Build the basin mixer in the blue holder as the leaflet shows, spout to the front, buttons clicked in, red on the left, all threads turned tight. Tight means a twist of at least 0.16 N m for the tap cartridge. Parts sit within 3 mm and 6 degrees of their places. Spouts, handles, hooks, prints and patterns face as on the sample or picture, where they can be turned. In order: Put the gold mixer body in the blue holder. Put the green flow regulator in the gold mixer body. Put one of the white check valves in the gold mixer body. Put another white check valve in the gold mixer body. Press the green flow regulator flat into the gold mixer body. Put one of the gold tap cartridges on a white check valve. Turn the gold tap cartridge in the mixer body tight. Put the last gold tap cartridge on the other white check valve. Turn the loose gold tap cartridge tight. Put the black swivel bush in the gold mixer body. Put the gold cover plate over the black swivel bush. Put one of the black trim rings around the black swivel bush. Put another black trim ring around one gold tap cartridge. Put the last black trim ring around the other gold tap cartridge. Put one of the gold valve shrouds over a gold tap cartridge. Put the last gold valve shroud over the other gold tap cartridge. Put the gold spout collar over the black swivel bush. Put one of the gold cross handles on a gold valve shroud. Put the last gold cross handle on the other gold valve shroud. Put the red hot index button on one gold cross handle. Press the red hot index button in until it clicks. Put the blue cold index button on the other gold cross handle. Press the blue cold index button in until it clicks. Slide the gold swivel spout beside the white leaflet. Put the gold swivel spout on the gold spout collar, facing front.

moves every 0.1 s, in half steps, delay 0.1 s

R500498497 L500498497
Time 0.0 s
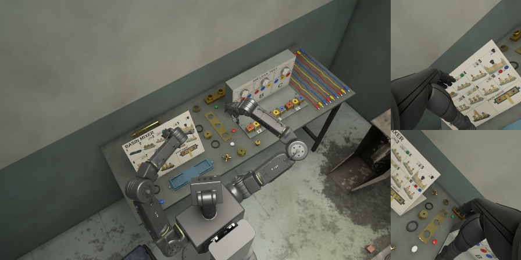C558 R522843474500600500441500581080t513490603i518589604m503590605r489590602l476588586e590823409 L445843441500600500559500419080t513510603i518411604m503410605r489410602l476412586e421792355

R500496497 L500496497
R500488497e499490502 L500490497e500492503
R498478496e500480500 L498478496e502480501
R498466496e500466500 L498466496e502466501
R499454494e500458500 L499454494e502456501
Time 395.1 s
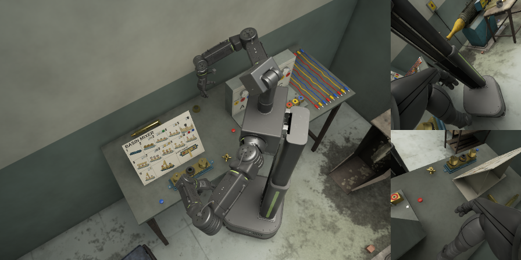C558 R494863536550583525449551430080t512493604i520586605m505586605r491534555l482533550e550797566 L483892386500600501404500473062t513498605i520423606m505423606r492466555l482467550e489809328

R502512514527540496500e488484498
R499512514527540498500e487482500
R498512512526540500500e488486498
R496510512525540504500e488488498 Le496498502
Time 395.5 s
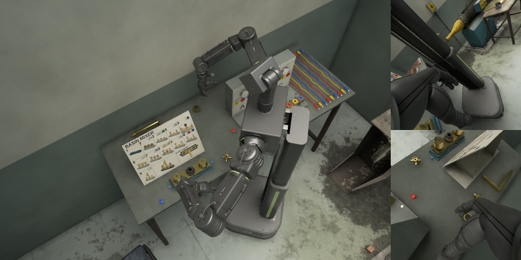C558 R494865539558578524438561450080t512493604i520586605m505586605r491534555l482533550e549795566 L484892384500600500404500473062t513498605i520423606m505423606r492466555l482467550e490808327

R496510512523540506500
R493512512525540507500
R490510512524540509500 L501498498
R488512511522540510500
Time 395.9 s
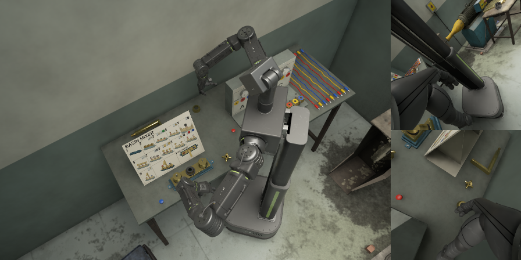C558 R493867541562576521428565475080t512493604i520586605m505586605r491534555l482533550e547794566 L484892384500600500404500473062t513498605i520423606m505423606r492466555l482467550e490808327

R487510510522540515500
R487510510520540516500
R484510510521540519500
R483510512518540519500
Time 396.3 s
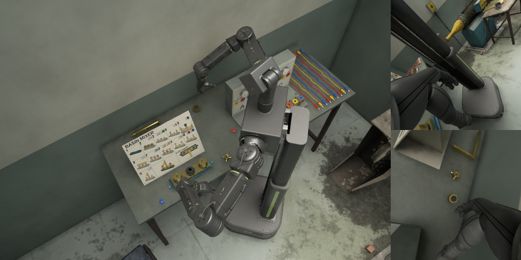C558 R490869543561578516421561506080t512493604i520586605m505586605r491534555l482533550e546794565 L484892384500600500404500473062t513498605i520423606m505423606r492466555l482467550e490808327

R480512509518540522500
R480512509517538524500
R478512508516538525500
R477512507513536526500
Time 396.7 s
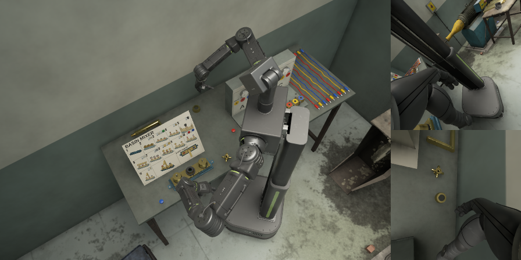C558 R487871544555583511418551528080t512493604i520586605m505586605r491534555l482533550e545795565 L484892384500600500404500473062t513498605i520423606m505423606r492466555l482467550e490808327

R475514506510536529500e487502497
R473516504511536532500
R473518504509536533500
R472522503507534533500
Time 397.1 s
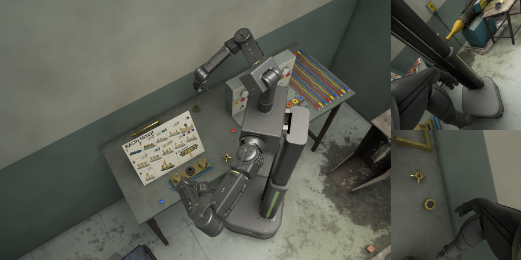C558 R481874546541591506421533552080t512493604i520586605m505586605r491534555l482533550e543796565 L484892384500600500404500473062t513498605i520423606m505423606r492466555l482467550e490808327

R472528503505532535500
R470534502504532537500
R470548499501532537500
R468564498500530536500
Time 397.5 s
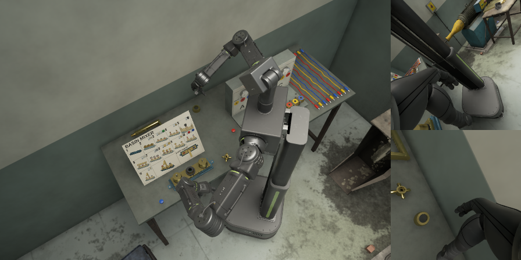C558 R476879546523597503428515568080t512493604i520586605m505586605r491534555l482533550e541799564 L484892384500600500404500473062t513498605i520423606m505423606r492466555l482467550e490808327

R473592499499526533500
R477614497499520527500
R487628497498512519500
R494626498498506512500
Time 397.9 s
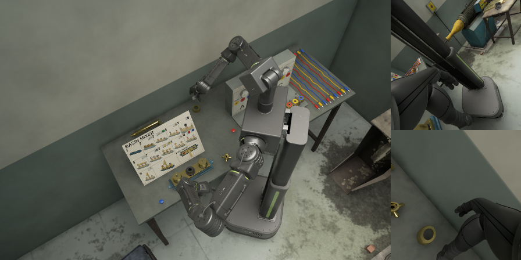C558 R470894546505600500439502579080t512493604i520586605m505586605r491534555l482533550e536808561 L484892384500600500404500473062t513498605i520423606m505423606r492466555l482467550e490808327

R501608498
R504584498e473546473
R504550498
hold
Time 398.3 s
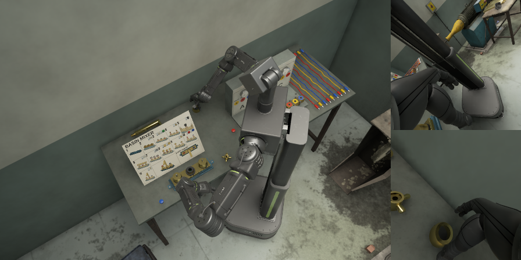C558 R468913546500600499441500581080t512493604i520586605m505586605r491534555l482533550e531819556 L484892384500600500404500473062t513498605i520423606m505423606r492466555l482467550e490808327

hold
hold
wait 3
R502498501 L503498502
R500498503
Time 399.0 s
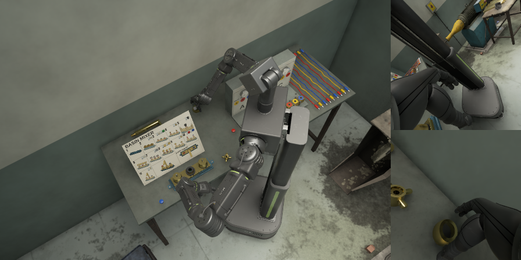C558 R469916545500600500441500581080t512493604i520586605m505586605r491534555l482533550e530820555 L484892384500600500404500473062t513498605i520423606m505423606r492466555l482467550e490808327

hold
hold
hold
R503506500t500504500i500498500m500497500
R501514498t500506500i500496500m500495500
